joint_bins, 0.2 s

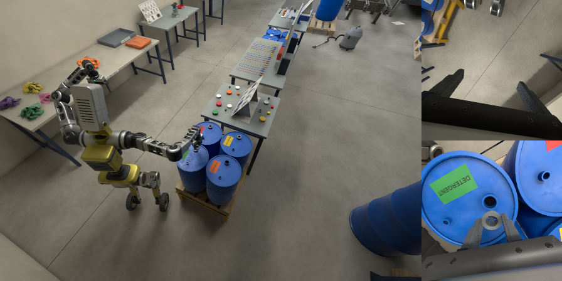R joints 64 122 -84 107 -82 71 -71, 181 -581 82, 0 0 -100, 82 -58 0, 40. L joints 122 28 -88 69 -68 115 -133, 469 168 386, 0 0 -100, 0 100 0, 110. Torso joints 415. Base. Camera -629 -716 1257, 60 2 -80, 4 -100 1

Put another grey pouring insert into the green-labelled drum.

127 126 128 130 127 127 132 62 128 128 128 128 128 128 128 255 128 128 128 128
